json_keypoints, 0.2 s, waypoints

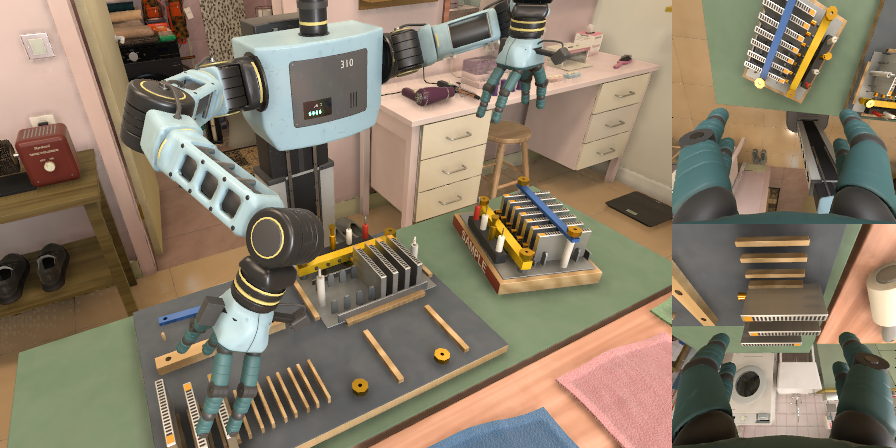R 568 -469 132, -7 -55 -83, 99 -11 -1, 112, tips 18 -65 131, 19 65 131, -19 65 131, -19 -65 131. L 407 245 292, 0 0 -100, 0 -100 0, 112, tips 19 66 131, 19 -66 131, -19 -66 131, -19 66 131. Base. Camera 964 -510 607, -71 43 -56, 53 85 -3
{"right": {"points": [576.4, -402.5, 232.2, 502.8, -461.5, 133.0, 633.7, -476.0, 131.9], "thumb": [18.4, -65.1, 131.3], "index": [18.6, 65.4, 131.2], "middle": [-18.6, 65.0, 131.4], "ring": [-18.6, -64.9, 131.3]}, "left": {"points": [407.1, 245.2, 411.7, 407.0, 179.4, 291.6, 407.0, 311.1, 291.8], "thumb": [18.6, 66.1, 131.0], "index": [18.6, -66.1, 131.0], "middle": [-18.6, -66.1, 131.0], "ring": [-18.6, 66.1, 131.0]}, "base": [0.0, 0.0, 0.000]}

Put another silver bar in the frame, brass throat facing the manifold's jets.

{"right": {"points": [578.6, -407.2, 220.3, 505.9, -467.6, 121.3, 636.9, -481.4, 121.1], "thumb": [18.4, -65.6, 130.3], "index": [18.6, 65.3, 131.2], "middle": [-18.6, 64.3, 131.8], "ring": [-18.6, -64.6, 131.8]}, "left": {"points": [406.9, 246.4, 411.4, 406.8, 180.6, 291.4, 406.8, 312.3, 291.5]}, "base": [-0.3, 0.3, 0.000]}
